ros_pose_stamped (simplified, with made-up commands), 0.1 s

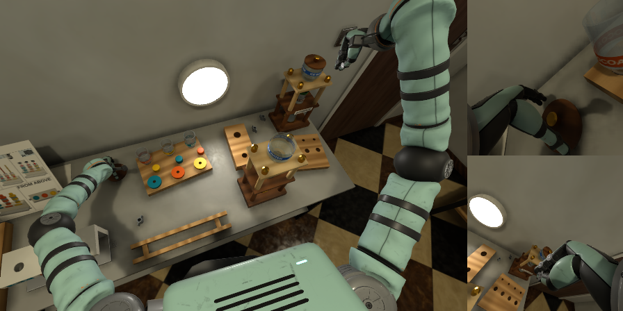R 553 -298 618, 0 0 -100, 100 -8 0, 0, tips 12 35 102, 20 40 105, 4 41 105. L 603 471 40, 0 0 -100, -91 -40 0, 81, tips 13 8 104, 20 -85 105, 5 -86 105. Base. Camera 120 49 965, 48 -12 -87, -11 -99 7
right_pose: {position: {x: 0.5525, y: -0.2980, z: 0.6179}, orientation: {x: -0.736, y: -0.677, z: -0.002, w: 0.001}}
right_gripper: {position: 0.0000}
right_thumb: {thumb_x: 0.0116, thumb_y: 0.0351, thumb_z: 0.1019}
right_index: {index_x: 0.0201, index_y: 0.0396, index_z: 0.1047}
right_middle: {middle_x: 0.0044, middle_y: 0.0406, middle_z: 0.1050}
left_pose: {position: {x: 0.6025, y: 0.4715, z: 0.0405}, orientation: {x: 0.838, y: -0.546, z: -0.001, w: 0.001}}
left_gripper: {position: 0.0806}
left_thumb: {thumb_x: 0.0129, thumb_y: 0.0081, thumb_z: 0.1037}
left_index: {index_x: 0.0196, index_y: -0.0848, index_z: 0.1052}
left_middle: {middle_x: 0.0050, middle_y: -0.0859, middle_z: 0.1053}
base: {forward: 0.0000, left: 0.0000, turn_left: 0.000}

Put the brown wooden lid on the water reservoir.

right_pose: {position: {x: 0.5525, y: -0.2979, z: 0.6180}, orientation: {x: -0.736, y: -0.677, z: -0.002, w: 0.000}}
right_thumb: {thumb_x: 0.0113, thumb_y: 0.0360, thumb_z: 0.1021}
right_index: {index_x: 0.0202, index_y: 0.0394, index_z: 0.1052}
right_middle: {middle_x: 0.0044, middle_y: 0.0402, middle_z: 0.1048}
left_pose: {position: {x: 0.6022, y: 0.4719, z: 0.0303}, orientation: {x: 0.838, y: -0.546, z: 0.000, w: 0.001}}
left_gripper: {position: 0.0720}
left_thumb: {thumb_x: 0.0129, thumb_y: 0.0038, thumb_z: 0.1045}
left_index: {index_x: 0.0196, index_y: -0.0788, index_z: 0.1052}
left_middle: {middle_x: 0.0050, middle_y: -0.0809, middle_z: 0.1053}
base: {forward: 0.0000, left: 0.0002, turn_left: 0.000}
